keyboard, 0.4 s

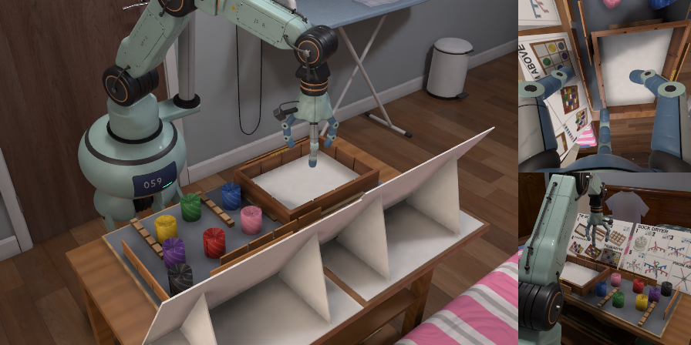R 113 659 1065, -1 100 0, -1 0 100, 87, tips 0 -57 147, 42 25 147, -42 25 147. Base. Camera 869, -1 56 83, 100 1 0

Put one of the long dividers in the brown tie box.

> d39 f73 s43 q28 x33 thumb 0 14 0 index -12 -7 0 middle 12 -7 0
